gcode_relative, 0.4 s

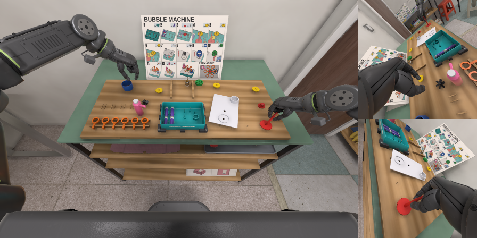R 450 -370 80, 0 0 -100, 77 64 0, 0, tips 12 30 105, 13 49 106, 5 36 63, -8 34 55, -18 33 50. L 588 189 160, 0 0 -100, -22 98 0, 7, tips 12 -25 105, 13 -53 105, 5 -37 62, -8 -34 56, -18 -33 50. Base. Head 0 54. Camera 126 -1 523, 58 0 -82, 0 -100 0

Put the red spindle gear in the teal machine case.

T1 G91 G1 X1.0 Y3.2 Z19.2 A0.0 B0.0 C0.0 S0.3
T1 M100 (thumb) 0.9 5.9 -3.4
T1 M100 (index) 1.1 -6.0 -3.3
T1 M100 (middle) 0.1 0.0 -3.1
T1 M100 (ring) 0.0 0.2 -2.7
T1 M100 (little) 0.7 0.0 -2.6
T2 G91 G1 X0.0 Y0.0 Z0.0 A0.0 B0.0 C0.0 S7.4
